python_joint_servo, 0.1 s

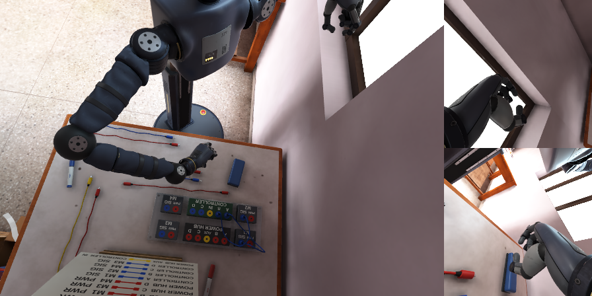R joints 77 70 -117 112 -29 38 39, 366 -180 106, 30 46 -84, -50 82 28, 12, tips 17 28 107, 17 66 107, 7 44 74, -10 40 66, -22 40 59. L joints 13 124 44 137 93 -66 72, 386 212 587, 50 0 -87, -87 0 -50, 12, tips 17 -28 106, 17 -66 108, 6 -43 74, -10 -40 66, -21 -39 60. Torso joints 773. Base. Camera 552 -450 1044, -19 34 -92, 62 77 16
right.servo_j([1.350, 1.229, -2.044, 1.954, -0.501, 0.665, 0.689])
right.gripper.move(0.012)
right.move_thumb(0.017, 0.028, 0.107)
right.move_index(0.017, 0.066, 0.107)
right.move_middle(0.007, 0.044, 0.074)
right.move_ring(-0.010, 0.040, 0.066)
right.move_little(-0.022, 0.040, 0.059)
left.servo_j([0.223, 2.165, 0.760, 2.388, 1.615, -1.145, 1.264])
left.gripper.move(0.012)
left.move_thumb(0.017, -0.028, 0.106)
left.move_index(0.017, -0.066, 0.108)
left.move_middle(0.006, -0.043, 0.074)
left.move_ring(-0.010, -0.040, 0.066)
left.move_little(-0.021, -0.039, 0.060)
torso.move(0.773)
base.move(0.000, 0.000, 0.000)

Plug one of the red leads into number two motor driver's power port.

right.servo_j([1.249, 1.270, -2.016, 1.931, -0.537, 0.649, 0.432])
right.move_thumb(0.017, 0.027, 0.107)
right.move_index(0.017, 0.067, 0.107)
right.move_little(-0.021, 0.040, 0.059)
left.servo_j([0.221, 2.166, 0.759, 2.387, 1.613, -1.144, 1.265])
left.move_ring(-0.010, -0.040, 0.067)
